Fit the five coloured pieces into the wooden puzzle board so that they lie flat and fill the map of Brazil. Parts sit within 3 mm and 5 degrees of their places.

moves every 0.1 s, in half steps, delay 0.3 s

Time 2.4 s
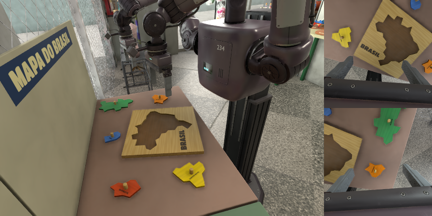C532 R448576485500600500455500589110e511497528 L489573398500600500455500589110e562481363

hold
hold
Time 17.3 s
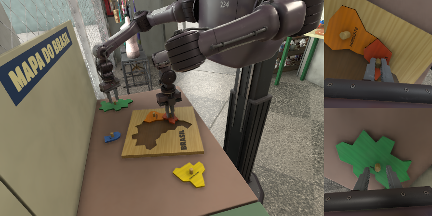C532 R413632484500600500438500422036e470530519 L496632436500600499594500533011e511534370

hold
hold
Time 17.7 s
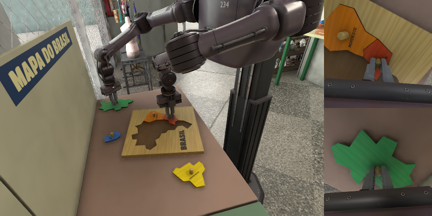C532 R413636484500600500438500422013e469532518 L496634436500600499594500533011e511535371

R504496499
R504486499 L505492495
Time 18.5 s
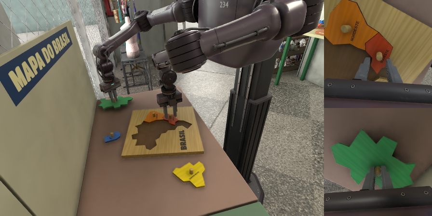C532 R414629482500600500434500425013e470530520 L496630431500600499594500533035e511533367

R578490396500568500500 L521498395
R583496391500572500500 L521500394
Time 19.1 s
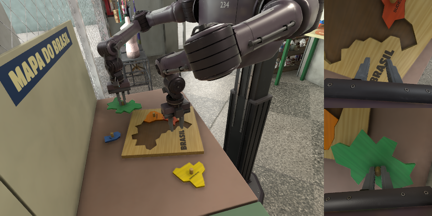C532 R435622453499600500402499480013e468530517 L502626401500600500594500533035e521526340

R583496391500572500500e470482396 L523500395
R575498400500566500500e481494398 L522502399
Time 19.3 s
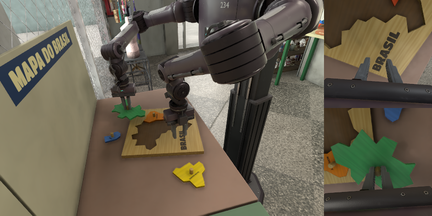C532 R444621441500600501400500508013e465530510 L505626389500600500594500533035e528524331

R567500412500560500500e489496408 L521502408502502500500
R552512436498546500500e497506427 L517504423
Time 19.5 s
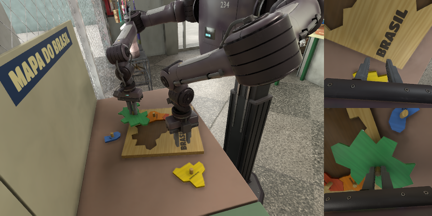C532 R453621429500600501406500535013e461528500 L507626378500600499594500533035e536522323

R534522458498530500500e502516451 L514508442
R517526482500516498500 L507504464
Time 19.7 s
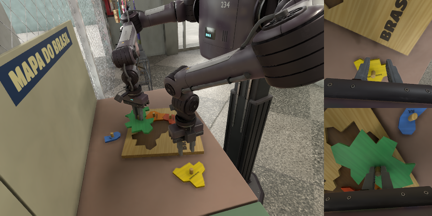C532 R461622418500600501417499556013e459527489 L509627366500600500594500533035e544520316

R505522497 L504500479
R500512502498502500500 L502498491
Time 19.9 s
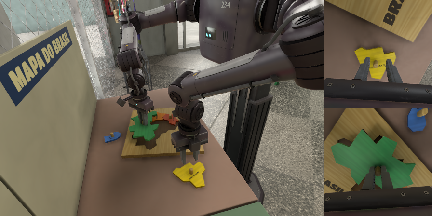C532 R466624412500600501427499568013e458527481 L511627358500600501595500532035e552519312

hold
hold
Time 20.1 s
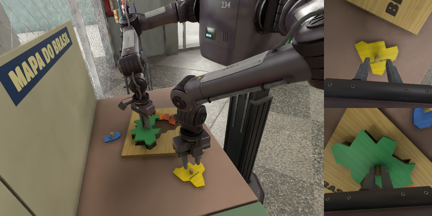C532 R468627410501600501430500571013e459529477 L511628355500600501595500532035e555518311

hold
hold
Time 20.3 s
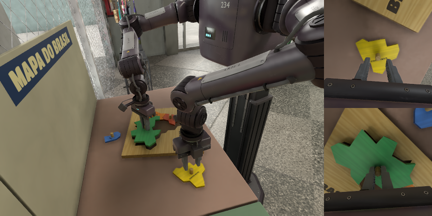C532 R467628410500600500430500572013e459531477 L512628354500600501595500532035e556518310

hold
R499498504 L501500504
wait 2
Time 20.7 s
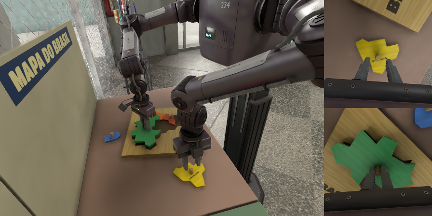C532 R467628410500600500430500572013e459531477 L512628354500600500595500532035e556518310

L500498502
hold
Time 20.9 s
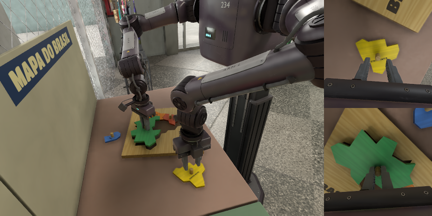C532 R467628410500600500430500572013e459531478 L512628354500600500595500532035e556518310

hold
R502500502 L502504502
R505506503 L502510502
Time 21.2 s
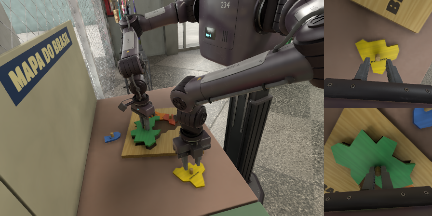C532 R467628410500600500430500572013e459531478 L511628354500600500595500532035e556518310

R505514503 L500514500498500500500
R502516502 L500514500
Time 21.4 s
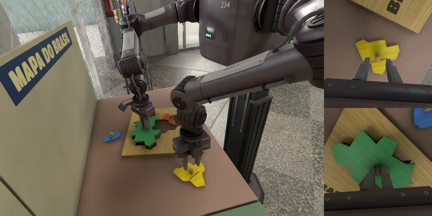C532 R467628410500600500430500572013e459531478 L511628354500600500595500532035e556518310

R500514500 L502522502
R500512500 L502528502500500500465
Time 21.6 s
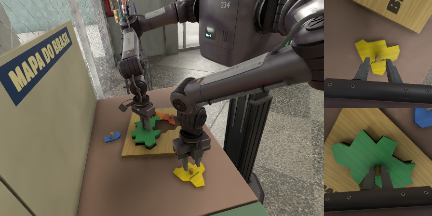C532 R468629411500600500430500572013e459531478 L511630354500600500595500532035e556519311

R502508502 L500524502
R502506502500498500523 L500514502
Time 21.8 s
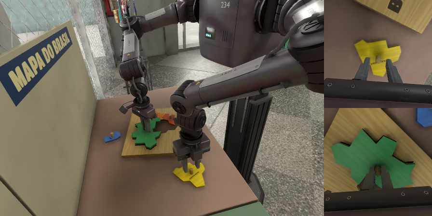C532 R467631411500600500430500572013e459532477 L511631354500600500595500532035e555520311

R502504502
R502502502500500500500
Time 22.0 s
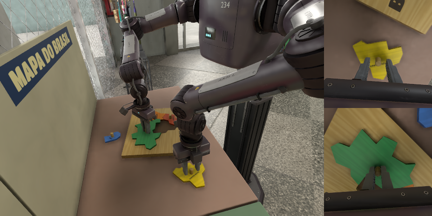C532 R467633410500600500430500572013e459533477 L511635354500600500595500532035e554522311

hold
hold
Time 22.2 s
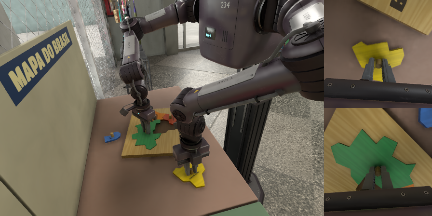C532 R467634410500600500430500571013e459534477 L511636354500600500595500532013e553523312

hold
L502496502
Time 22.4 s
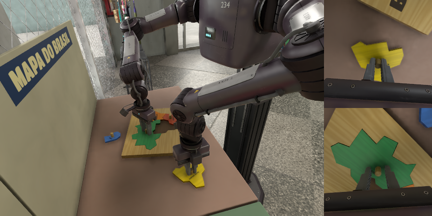C532 R467634410500600500430500571036e459534477 L511636354500600500595500532012e553523312

R502492502 L502488502
R500484502 L501476504500498500500
R495472503 L497456515500494500500e494478501
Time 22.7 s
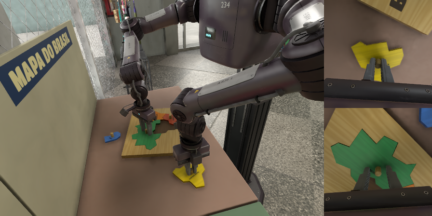C532 R467634410500600500430500571036e459534477 L511636354500600500595500532012e554523312

R488466502 L490438529500490500500e485470505
R472470502 L481442553500480500500e464480516
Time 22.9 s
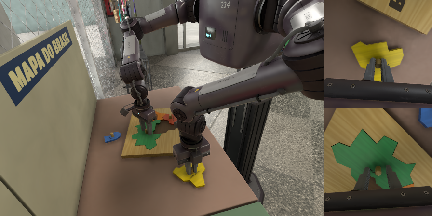C532 R468633410500600500430500571036e459534477 L511635354500600500595500532012e554522311

R456480503 L473458577500470500500e441494531
R435490503 L465476603498460498500
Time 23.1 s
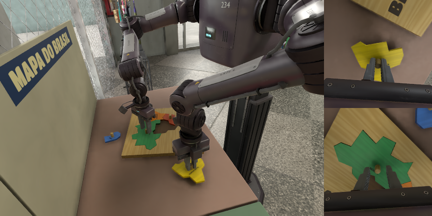C532 R467630410500600500430500571036e459532477 L511629356500600500594500535012e554520311

R418496501 L458490619500454498500
R407500503 L455498626500450500500
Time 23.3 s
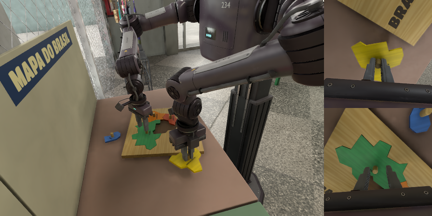C532 R463627410500600500430500571036e459530478 L508623362500600500590500544012e551518313

R402500502e499490474 L455498626500450502500e415532591
R412502500 L459498625500450502500e419518601
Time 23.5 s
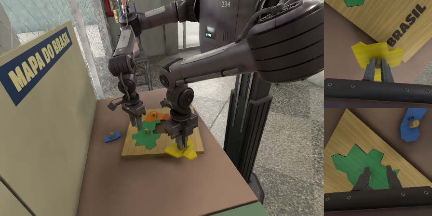C532 R455626410500600500430500571036e458529478 L504622374501600499582500557012e542518318

R426504499 L460502621500452502500e430504603
R445504501 L465514607502458502500e445510599
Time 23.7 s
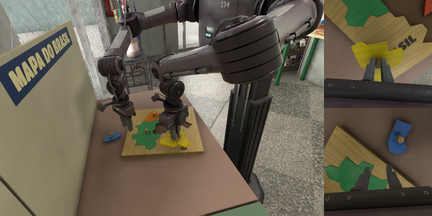C532 R444626411501600500430500571036e458528477 L498622388501600499570500572012e531522326

R461502500 L471524588502464500500e466526581
R479500498 L481526557500476500500
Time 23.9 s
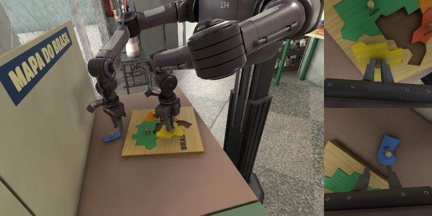C532 R434627410501600500430500571036e458527474 L494622402501600499555500584012e522525337

R494500499 L491520533500486502500
L497510513
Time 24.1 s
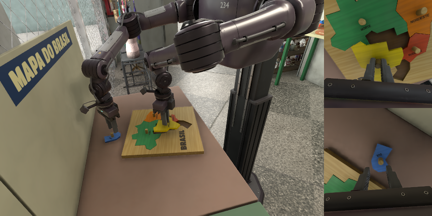C532 R428627411501600500430500571036e459527471 L490624413501600500542500591012e516525349

L500502502500498502500
R504498499 L504498499
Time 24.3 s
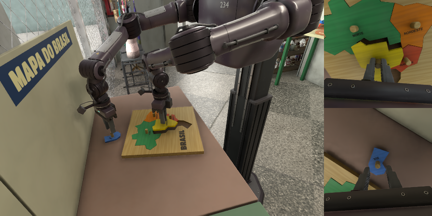C532 R426628411501600500430500571036e459528469 L487627419501600499534500594012e513529356

hold
hold
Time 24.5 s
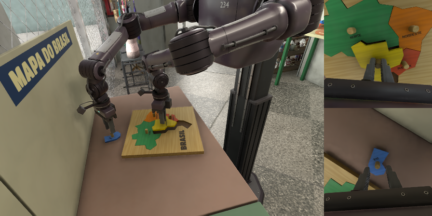C532 R426628410500600500430500571036e459528469 L487628420500600500533500594012e513530358

hold
R504498499 L504498497
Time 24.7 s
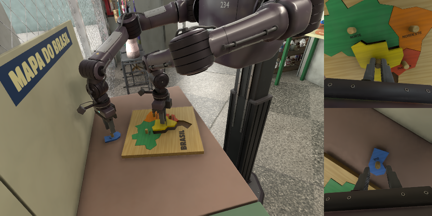C532 R426628410500600500430500571036e459528469 L487628420500600500533500595012e513530358

R506498499
L504498497
hold
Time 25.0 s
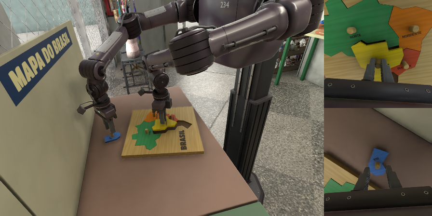C532 R426628411500600500430500571036e459528469 L487628420500600500533500595012e513530358

hold
R502504500 L502502500
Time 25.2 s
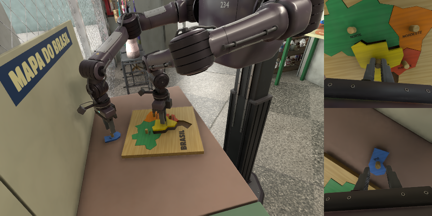C532 R426628410500600500430500571036e459528469 L487628420500600500533500595012e513530357

R502510500 L502508500
R504512499 L502514500
R502512500 L502516500
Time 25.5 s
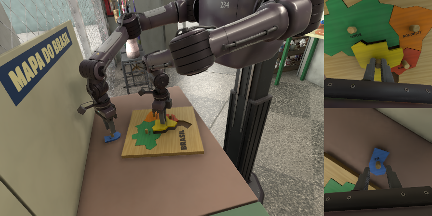C532 R426628410500600500430500571036e459528469 L487628420500600500533500595012e513530357

R502520502 L504516499
R504528501500502500464 L504512499
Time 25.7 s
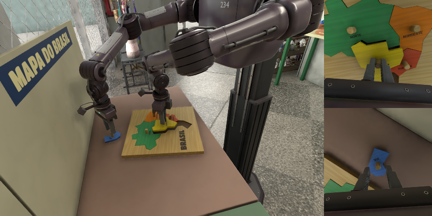C532 R426629410500600500430500571036e459528469 L487629420500600500533500595012e513531358

R504522499 L502508500
R504512499 L502506500500500500524
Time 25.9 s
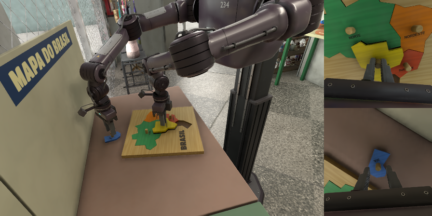C532 R426631410500600500430500571036e459529468 L487631420500600500533500595012e513532358

L502504500
L502502498
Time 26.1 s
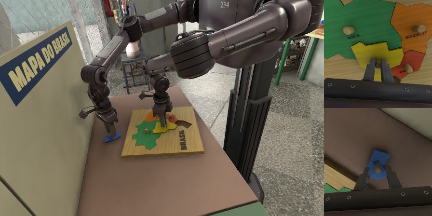C532 R426634410501600500430500572036e460531467 L487633420500600500533500595012e514533358

hold
hold
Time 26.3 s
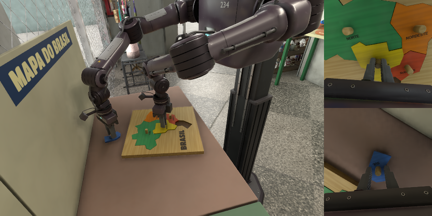C532 R426636410500600500431500572020e460532467 L487634420500600500533500594012e514533359

R502498500
R502496500 L504498499
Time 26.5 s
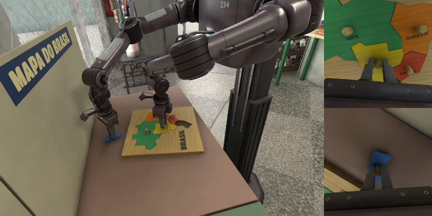C532 R426636410500600500431500572012e460532467 L487634420500600500533500594027e514534359

R504488499 L504492499
R504476499500498502500 L502482500500500500540
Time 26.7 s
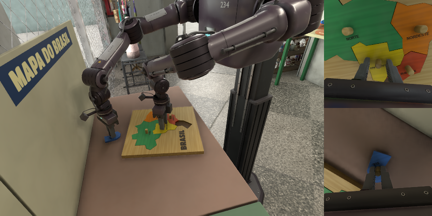C532 R426636410500600500431500572012e460532467 L487634419500600500533500595036e514534359

R513458501500492502500 L502466500500500500540
R526442505500484500500 L504450499500500500540
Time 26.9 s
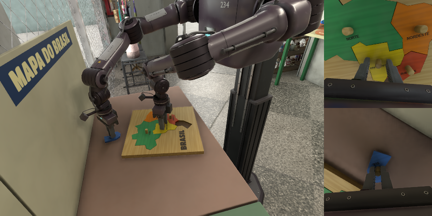C532 R426636410500600500431500572011e460532467 L487634419500600500533500595036e514534358

R547442509500470500500 L507436494500500500540e497456486
R570454510500454500500 L512430487500500500540e497438484
